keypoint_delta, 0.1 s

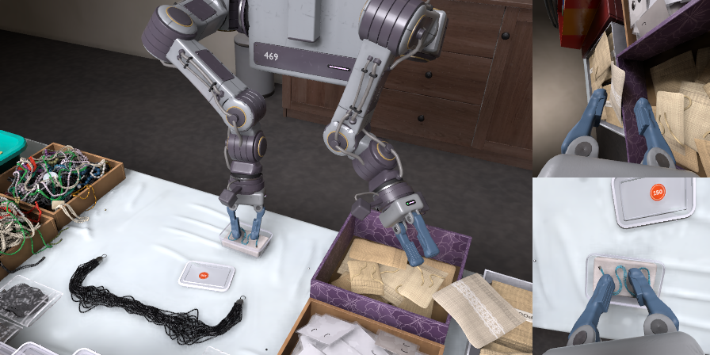R -49 676 799, -3 95 -30, -99 0 11, 18. L 250 587 636, 36 53 -77, -22 85 48, 36. Base. Camera 714, -1 56 83, 100 1 0

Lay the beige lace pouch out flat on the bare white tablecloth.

R499482503540500496460500504 L502504495 B500500500
